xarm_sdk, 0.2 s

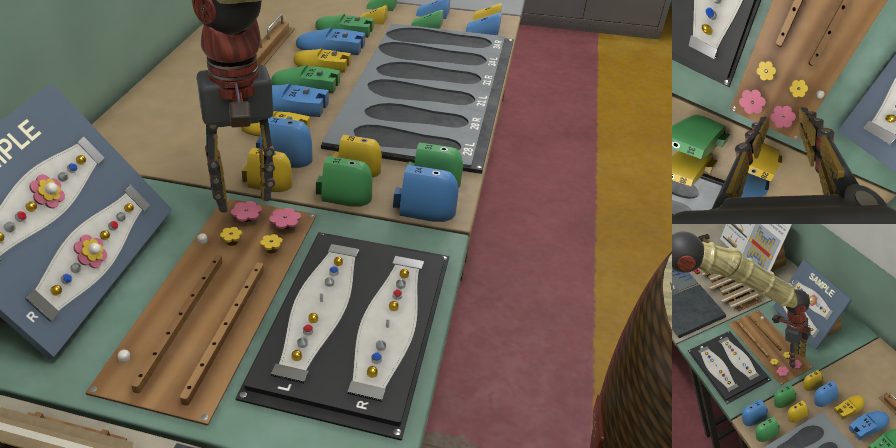R 689 -263 57, 1 0 -100, 89 46 1, 50. Camera 362 523 651, 19 -77 -62, -97 -23 0
arm.set_servo_cartesian([689.0, -263.4, 57.0, 179.5, 0.1, 117.3])
arm.set_gripper_position(321)

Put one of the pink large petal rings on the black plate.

arm.set_servo_cartesian([687.8, -263.7, 48.1, 179.5, 0.1, 117.3])
